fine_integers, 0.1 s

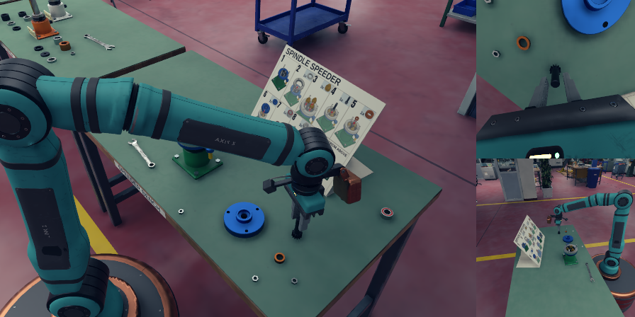R 580 -283 62, 0 1 -100, 26 97 0, 30. Camera 118 -678 789, 43 61 -66, 82 -58 -1
57958,-28303,6217,-4105,-31105,-73,2979

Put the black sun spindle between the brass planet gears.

57919,-28287,5955,-4111,-31156,-32,2979
